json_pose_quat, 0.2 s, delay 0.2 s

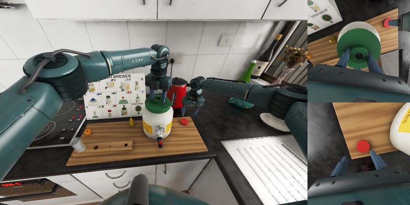R 555 -281 90, 1 0 -100, 1 100 0, 69. L 524 -75 236, 0 0 -100, -55 -84 0, 49. Base. Camera 114 -9 535, 79 -9 -61, -11 -99 0
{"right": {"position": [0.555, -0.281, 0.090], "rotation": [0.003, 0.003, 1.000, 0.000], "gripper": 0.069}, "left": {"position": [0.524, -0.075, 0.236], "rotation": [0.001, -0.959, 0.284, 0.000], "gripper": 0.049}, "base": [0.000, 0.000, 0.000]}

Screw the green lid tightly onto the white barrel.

{"right": {"position": [0.555, -0.281, 0.089], "rotation": [0.003, 0.003, 1.000, -0.001]}, "left": {"position": [0.526, -0.076, 0.231], "rotation": [0.001, -0.731, 0.683, 0.000], "gripper": 0.034}}
